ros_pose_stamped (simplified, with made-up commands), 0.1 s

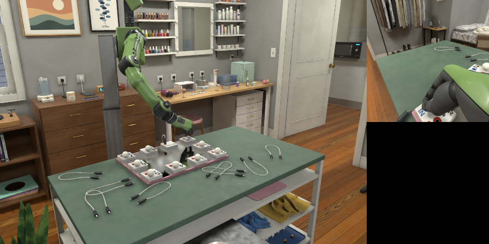R 280 -576 894, 29 47 -83, 84 -54 0, 0, tips 15 42 124, 17 53 126, 7 44 68, -10 41 61. Base. Camera -98 -2019 1415, 23 93 -29, 97 -24 -2
pose: {position: {x: 0.2803, y: -0.5760, z: 0.8943}, orientation: {x: -0.839, y: -0.461, z: -0.251, w: 0.140}}
gripper: {position: 0.0000}
thumb: {thumb_x: 0.0148, thumb_y: 0.0420, thumb_z: 0.1242}
index: {index_x: 0.0168, index_y: 0.0533, index_z: 0.1260}
middle: {middle_x: 0.0065, middle_y: 0.0436, middle_z: 0.0679}
ring: {ring_x: -0.0100, ring_y: 0.0413, ring_z: 0.0607}
base: {forward: 0.0000, left: 0.0000, turn_left: 0.000}

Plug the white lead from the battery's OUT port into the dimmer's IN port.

pose: {position: {x: 0.2852, y: -0.5768, z: 0.9214}, orientation: {x: -0.818, y: -0.488, z: -0.254, w: 0.170}}
gripper: {position: 0.0003}
thumb: {thumb_x: 0.0147, thumb_y: 0.0370, thumb_z: 0.1237}
index: {index_x: 0.0162, index_y: 0.0573, index_z: 0.1255}
middle: {middle_x: 0.0065, middle_y: 0.0436, middle_z: 0.0709}
ring: {ring_x: -0.0100, ring_y: 0.0408, ring_z: 0.0627}
